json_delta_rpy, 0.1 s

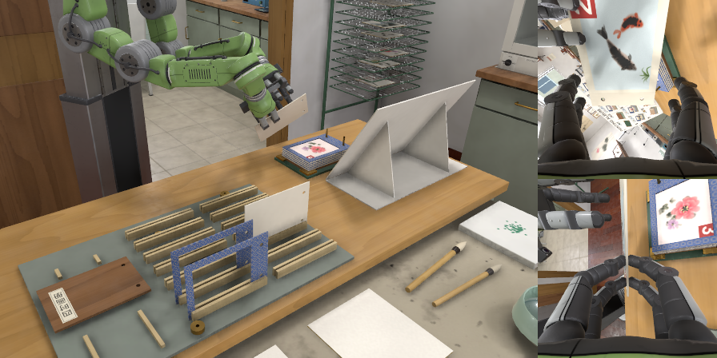R 491 -14 145, -6 66 -75, 76 -45 -46, 0, tips 18 -7 146, 18 6 146, -18 6 146, -18 -7 146. L 513 103 158, 75 -39 -53, -11 72 -68, 126, tips 19 74 147, 18 -73 147, -18 -74 147, -18 74 147. Base. Camera 979 -1184 651, -33 81 -49, 92 39 2

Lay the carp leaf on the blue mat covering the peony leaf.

{"right": {"position": {"x": -0.2, "y": 1.5, "z": 0.0}, "rotation": {"roll": 0.0, "pitch": 0.2, "yaw": 0.0}}, "left": {"position": {"x": -0.4, "y": 0.2, "z": 0.2}}}
